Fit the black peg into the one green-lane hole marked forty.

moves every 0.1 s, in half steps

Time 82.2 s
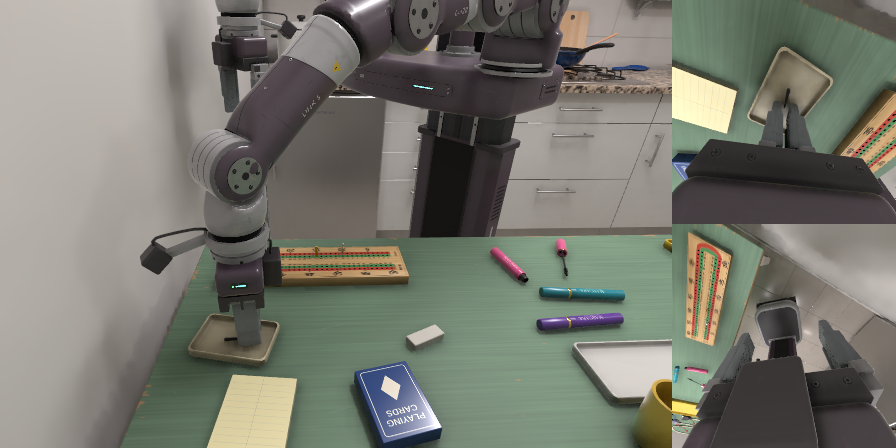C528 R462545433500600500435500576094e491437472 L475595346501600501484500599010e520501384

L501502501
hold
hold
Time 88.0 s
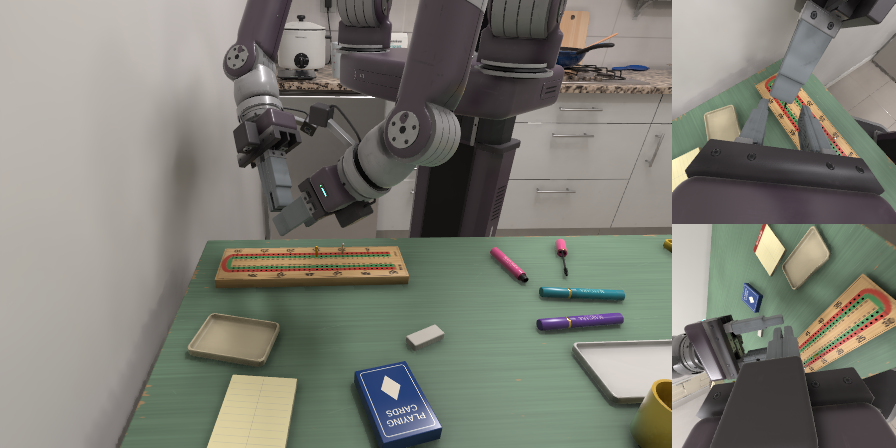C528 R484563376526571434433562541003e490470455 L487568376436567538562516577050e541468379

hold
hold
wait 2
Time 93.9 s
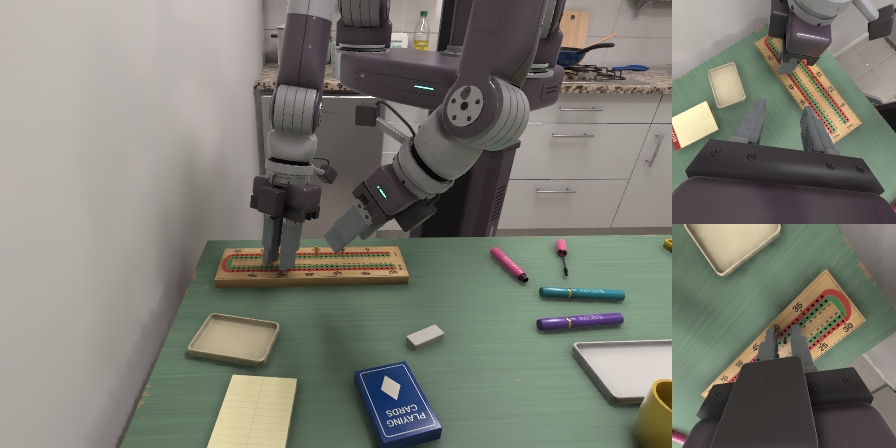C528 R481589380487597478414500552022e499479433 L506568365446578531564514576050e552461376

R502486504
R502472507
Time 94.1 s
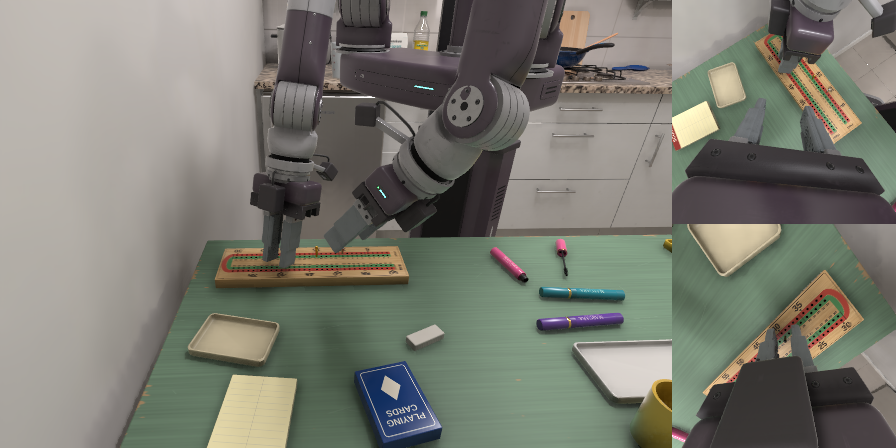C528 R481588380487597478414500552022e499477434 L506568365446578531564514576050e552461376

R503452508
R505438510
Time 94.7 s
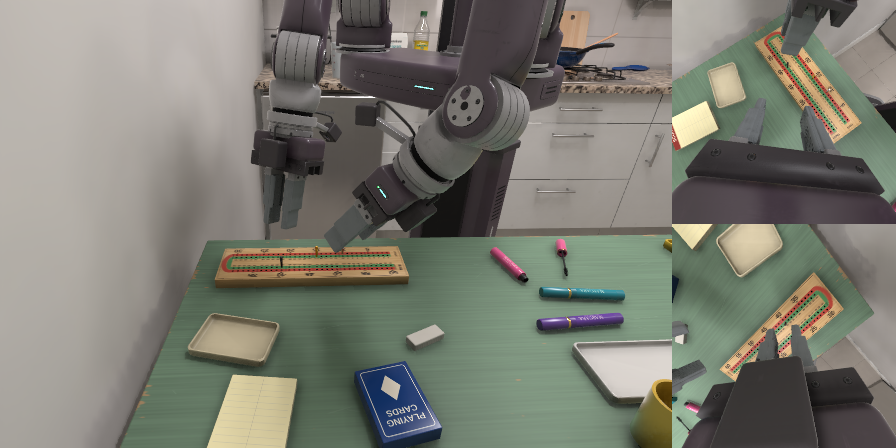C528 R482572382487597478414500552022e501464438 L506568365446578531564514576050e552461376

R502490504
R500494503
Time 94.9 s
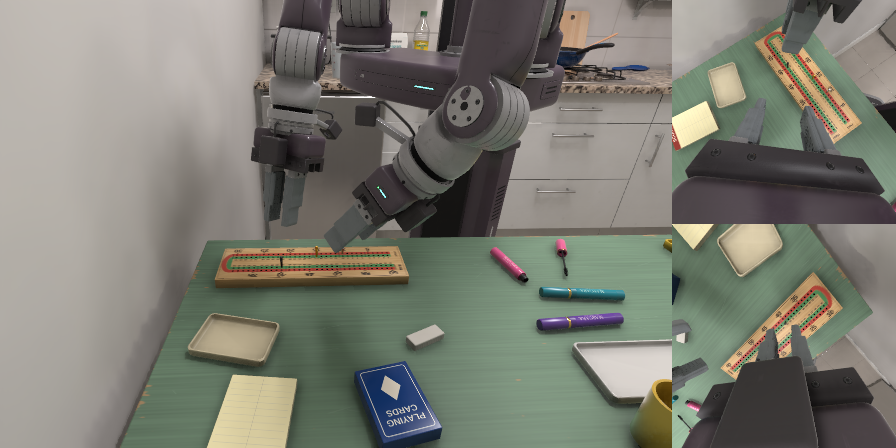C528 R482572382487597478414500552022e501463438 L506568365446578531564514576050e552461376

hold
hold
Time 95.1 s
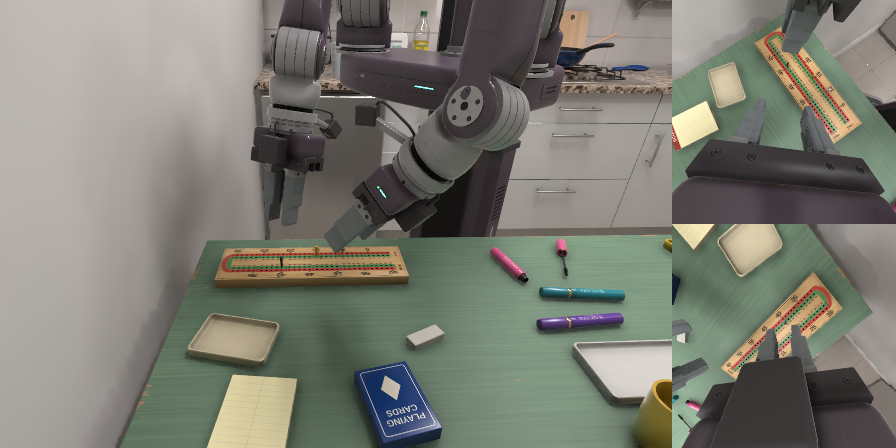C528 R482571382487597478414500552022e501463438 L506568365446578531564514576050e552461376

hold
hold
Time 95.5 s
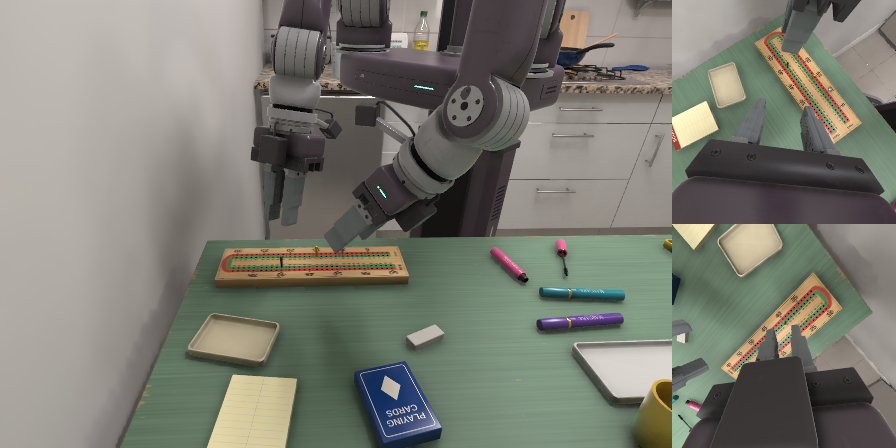C528 R482571382487597478414500552022e501463438 L506568365446578531564514576050e552461376

hold
hold
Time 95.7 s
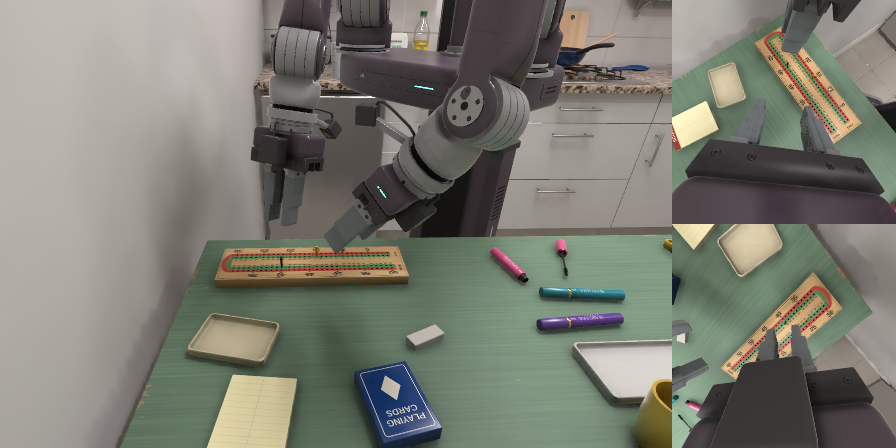C528 R482571382487597478414500552022e501463438 L506568365446578531564514576050e552461376

done
